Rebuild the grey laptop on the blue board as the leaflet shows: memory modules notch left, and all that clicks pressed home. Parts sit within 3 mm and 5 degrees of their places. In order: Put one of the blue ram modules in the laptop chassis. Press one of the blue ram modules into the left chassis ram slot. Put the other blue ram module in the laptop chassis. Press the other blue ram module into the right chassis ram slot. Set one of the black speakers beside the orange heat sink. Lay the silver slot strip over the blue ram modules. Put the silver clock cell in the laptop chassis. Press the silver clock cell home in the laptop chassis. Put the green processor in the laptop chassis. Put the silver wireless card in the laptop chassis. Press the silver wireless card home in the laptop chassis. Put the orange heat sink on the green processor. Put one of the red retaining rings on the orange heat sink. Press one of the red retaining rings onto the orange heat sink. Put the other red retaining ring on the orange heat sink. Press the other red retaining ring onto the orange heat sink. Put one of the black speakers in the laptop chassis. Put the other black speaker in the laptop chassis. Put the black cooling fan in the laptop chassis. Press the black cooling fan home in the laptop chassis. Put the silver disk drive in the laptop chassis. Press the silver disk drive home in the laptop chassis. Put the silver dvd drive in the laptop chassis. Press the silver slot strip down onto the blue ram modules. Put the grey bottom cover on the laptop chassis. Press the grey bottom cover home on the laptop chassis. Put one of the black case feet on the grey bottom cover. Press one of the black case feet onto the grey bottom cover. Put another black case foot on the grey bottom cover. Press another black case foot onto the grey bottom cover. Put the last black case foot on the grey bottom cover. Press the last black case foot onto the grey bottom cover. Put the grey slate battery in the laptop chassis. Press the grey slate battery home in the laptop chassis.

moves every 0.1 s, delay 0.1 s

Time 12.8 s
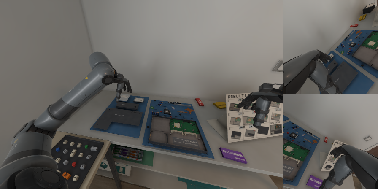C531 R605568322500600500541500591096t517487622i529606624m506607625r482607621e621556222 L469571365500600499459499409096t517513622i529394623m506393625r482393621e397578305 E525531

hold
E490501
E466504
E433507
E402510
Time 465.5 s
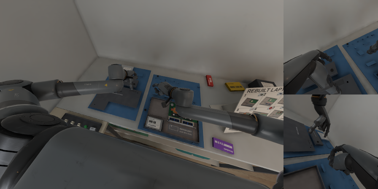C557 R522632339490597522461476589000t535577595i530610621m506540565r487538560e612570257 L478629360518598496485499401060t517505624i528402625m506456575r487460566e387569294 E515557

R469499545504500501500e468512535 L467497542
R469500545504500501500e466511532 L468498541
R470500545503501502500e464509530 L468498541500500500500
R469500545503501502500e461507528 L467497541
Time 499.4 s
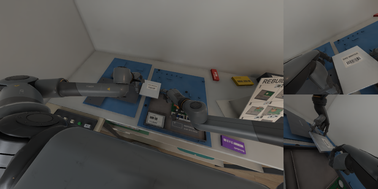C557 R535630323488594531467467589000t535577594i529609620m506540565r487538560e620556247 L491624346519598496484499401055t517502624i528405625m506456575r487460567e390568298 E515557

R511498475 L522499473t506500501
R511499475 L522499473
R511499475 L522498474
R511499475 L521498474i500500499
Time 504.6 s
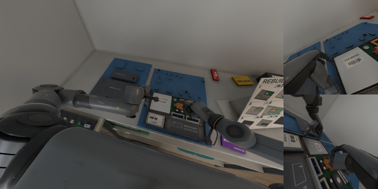C557 R558623300487594531465466587000t535577595i530610620m506540565r487538560e621535212 L505629326520598496483499401056t517503624i528405625m506456575r487460567e400583300 E515557

R500484500e500482502 L500484500e500482500
R500477500e500477500 L500478500e500478500
R499473500e499475498 L500474500e500477501
R499474499e499476498 L500474500e500477501
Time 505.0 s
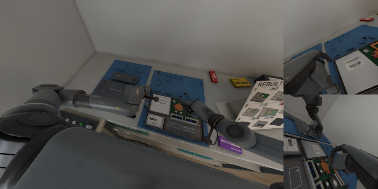C557 R558622301487594531465466587000t535577595i530610620m506540565r487538560e621534211 L505628326520598496483499401056t517503624i528405625m506456575r487460567e400583300 E515557

R500477500e500478499 L500477500e499478500
R500479500e500478500 L500478500e499478500
R500481500e500480501 L500480500e499479500
R500485500e501484503 L500486500e500481499
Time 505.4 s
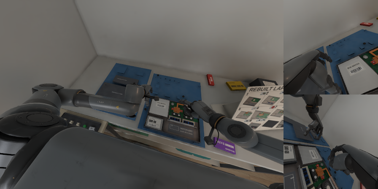C557 R558621300487594531465467587000t535577595i530610620m506540565r487538560e621533211 L505627326520598496483499401056t517503624i528405625m506456575r487460567e400582301 E515557

R500493500e501492503 L500494500
hold
hold
hold
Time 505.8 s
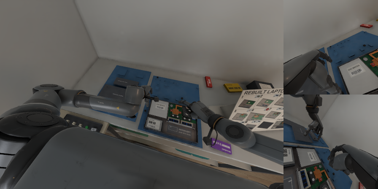C557 R557623300487594531465466587000t535577595i530610620m506540565r487538560e621534212 L505629326520598496483499401056t517503624i528405625m506456575r487460567e401583300 E515557

hold
hold
Rt500495506i500500501m500501500
Rt498476521i500498502m500501502r500500501
Rt490442531i499496503m500501505r500501503
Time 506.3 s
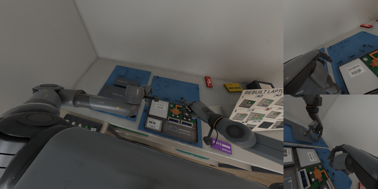C557 R558623300487594531465466587000t535575597i530610621m506540565r487538560e621534212 L505629326520598496483499401056t517503624i528405625m506456575r487460567e401583300 E515557

Rt486429525m500503508r500502506
Rt485434509i500497502m500502507r500502506
Rt489458497m500502505
Rt494478495m500501503r500501502
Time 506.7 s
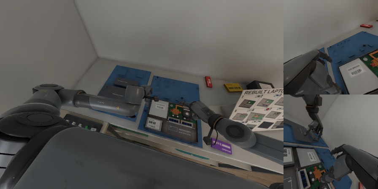C557 R558623300487594531465466587056t521502626i529607623m506543573r487540565e621534212 L505629326520598496483499401056t517503624i528405625m506456575r487460567e401583300 E515557

hold
hold
R499506497501505500500t500506502i500498501 L491501503t500503500i500497500
R498514494502511500500t499514502i499493501 L479502506t500508498i501491499
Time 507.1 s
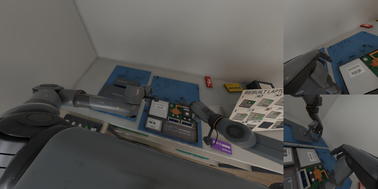C557 R558623300487594531466466588070t517488622i529604624m506543575r487540567e621534212 L505629326520598496483499401056t517503624i528405625m506456575r487460567e400583300 E515557

R497522491503517501500t500517499i499488501 L466503510t500510498i501490499
R496527489504521501500t500513497i499488500 L456504515501500500500e464465478
R497531488505523500500t500509491i499489495 L450506517e464456475
R498532488504521500500t500510486i499489489 L448506517e468452473
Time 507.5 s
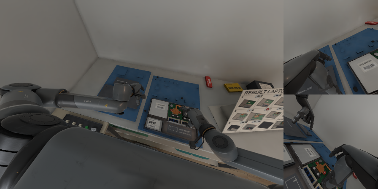C557 R557633297496592538491462592046t517505622i528591625m506543575r487540567e623545216 L489631331520598497483500401070t517513622i529396624m506456575r487460567e389573293 E515557

R498529491503515500500t500511487i499488484 L447506517e476451474
R498525495502509500500t500510491i499490488 L447506517e483452477
R499520498t500508497i499490494 L447506518
R500514499500501499500t500503499i500497498m500500499 L447506518501500501500
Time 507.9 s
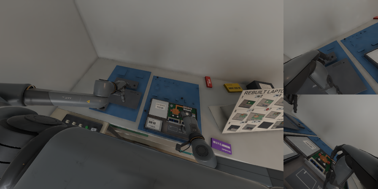C557 R556646293503591542509458590026t517518608i527576609m506543575r487540567e622563221 L465633339520598497483500401071t517513622i529396624m506456575r487460567e377552282 E515557

R500507500t501512497i499489496m500500497r500500498 L447506518
Rt500502500i500498500m500501500r500500501 L447506517
Rt501507498i500491497m500500499r500500499 L447506517
Rt499495501i500502502m500500502r500500501 L450506516
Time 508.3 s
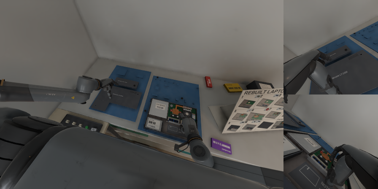C557 R556648293504591542509458590014t518525607i526568607m506544574r487540566e621567222 L441636347519598498483501401071t517513622i529396624m506456575r487460567e376536275 E515557

Rt500502499i500496499m500499500r500500499 L465504512
Rt499496501i500504502m500500501r500500501 L480502507
R500500500t500498501i500503501 L487501505
L487501504
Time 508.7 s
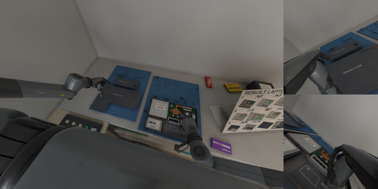C557 R556648293504591542509458590015t517524607i526567608m506543575r487540566e622567222 L428637351519598498483501401071t517513622i529396624m506456575r487460567e377532274 E515557

L487502504
L487502504500499501500
L488502504
L486502504e497507494
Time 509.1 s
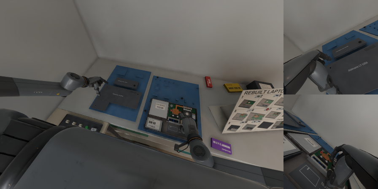C557 R556648293504591542509458590018t517522608i526570609m506544575r487540567e622567222 L422638353518598498484501401071t517513622i529396624m506456575r487460567e376532273 E515557

L475504508e492518487
L460505512501500500500e490526482
L459511511e491528485
L476519508
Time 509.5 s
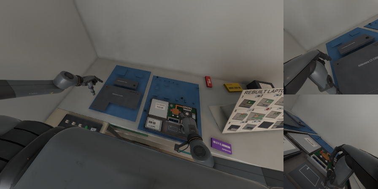C557 R556648293504591542509458590018t517522608i526570609m506544575r487540567e621566222 L409640357518598498484501401071t517513622i529396624m506456575r487460567e374538269 E515557

L490521505
L498519502
L501512500
hold
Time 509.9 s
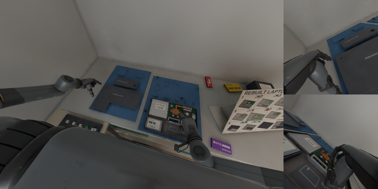C557 R556649293504591542509458590018t517522608i526570609m506544575r487540567e621567222 L405649358518598498484501401071t517513622i529396624m506456575r487460567e372550267 E515557

L500500500
hold
hold
hold
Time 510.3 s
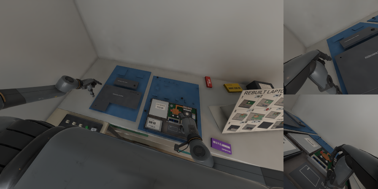C557 R556648293504591542509458590018t517522608i526570609m506544575r487540567e622567222 L405649359518598499484502401071t517513622i529396624m506456575r487460567e373551268 E515557

hold
hold
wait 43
R500501500
R500505500
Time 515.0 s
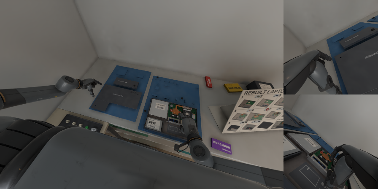C557 R556648293504591542509458590018t517522608i526570609m506544575r487540567e621567222 L405649359518598499484502401071t517513622i529396624m506456575r487460567e372551268 E515557

R499508499
R500509499
R500509500
R500508500
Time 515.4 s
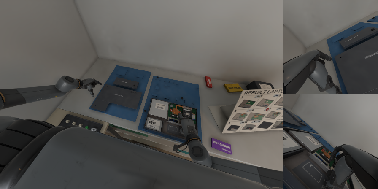C557 R556652293504591542509458590018t517522608i526570609m506544575r487540567e621569222 L405649359518598499484502401071t517513622i529396624m506456575r487460567e372551268 E515557

R500506500
R501506500
R501506500e499503506
Re499504504
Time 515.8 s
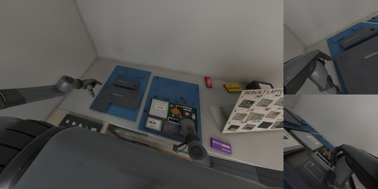C557 R556653293504591541509458591017t516524607i526570609m506544575r487540567e621570223 L405649359518598499484502401071t517513622i529396624m506456575r487460567e373551268 E515557

Rt502497501
hold
hold
R502504502t502496501
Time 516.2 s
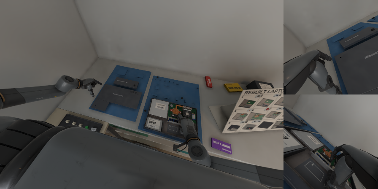C557 R556652293504591541509459591017t516524607i526570609m506544575r487540567e621569223 L405649359518598499484502401071t517513622i529396624m506456575r487460567e373551268 E515557

R503502504t503496501
R503501505
R502501505
hold
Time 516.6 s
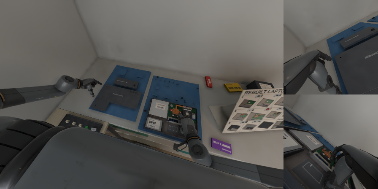C557 R556652294504591541509459591020t518520608i526570609m506544575r487540567e621569223 L405649359518598499484502401071t517513622i529396624m506456575r487460567e373550268 E515557

R501502504
Rt500501500
R502502503
R502502503t500502499
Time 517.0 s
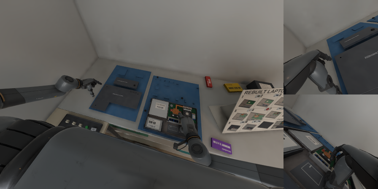C557 R556652295504591541509459591021t518520608i526570609m506544575r487540567e621569224 L405649359518598499484502401071t517513622i529396624m506456575r487460567e373550268 E515557

hold
Rt499503499
R501502503
hold
Rt499503499
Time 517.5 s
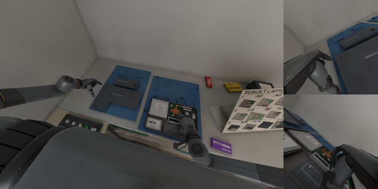C557 R556652295504591541509459591020t518520608i526570609m506544575r487540567e621569224 L405649359518598499484502401071t517513622i529396624m506456575r487460567e373550268 E515557

hold
Rt499504499
hold
R502501501
R501501498t500504499
R500499496t500504499
R500496496
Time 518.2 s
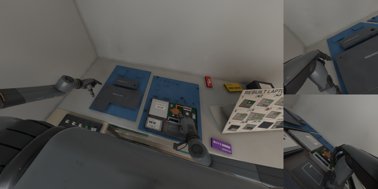C557 R556652295504591541509458590018t517523607i526570609m506544575r487540567e621569224 L405649359518598499484502401071t517513622i529396624m506456575r487460567e373550268 E515557

R500492497t500500501
R500489498t500498501
R500491500
Rt500498500
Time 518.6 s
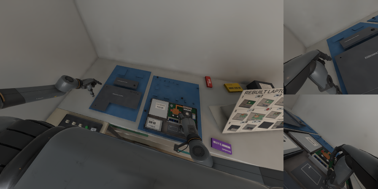C557 R556649293504591542509458590016t517524608i526570609m506544575r487540567e621567222 L405649359518598499484502401071t517513622i529396624m506456575r487460567e372550268 E515557

hold
hold
hold
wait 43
R505501497494502501500
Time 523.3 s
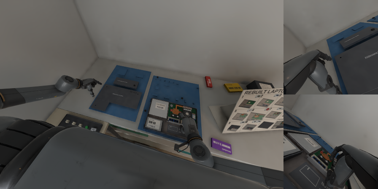C557 R556648293504591542509458590018t517523608i526570609m506544575r487540567e622566222 L405649359518598499484502401071t517513622i529396624m506456575r487460567e372550268 E515557

R510501494487503502500
R512501493485504502500
R513502492484504502500
R513502492484504502500e503479500
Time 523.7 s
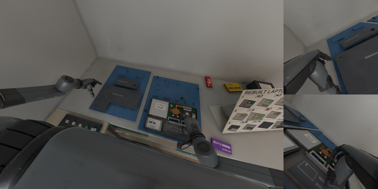C557 R560649291504596527514472595018t517523608i526570609m506544575r487540567e623561220 L405649359518598499484502401071t517513622i529396624m506456575r487460567e372550268 E515557

R512502493485503502500
R507504496490502502500
R503507498495501501500
R501508499
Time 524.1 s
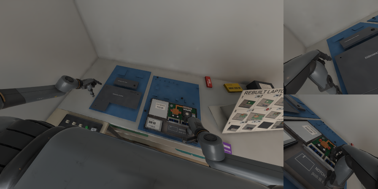C557 R564651287501600507518493598018t517523608i526570609m506544575r487540567e623554220 L405649359518598499484502401071t517513622i529396624m506456575r487460567e373551268 E515557

R501507500
hold
hold
hold
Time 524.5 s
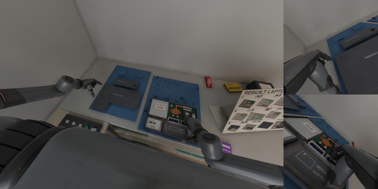C557 R565653287501600505519495598018t517523608i526570609m506544575r487540567e623556221 L405649359518598499484502401071t517513622i529396624m506456575r487460567e372551268 E515557

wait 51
R499502499
R499503498
R499502497
R499500497
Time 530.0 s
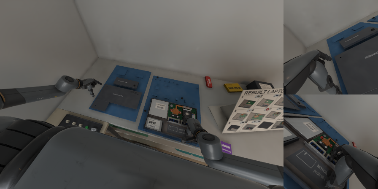C557 R564654287501600505519495598018t517523608i526570609m506544575r487540567e623557221 L405649359518598499484502401071t517513622i529396624m506456575r487460567e372551268 E515557

R499499497
R500499497
R500499498
R499499498
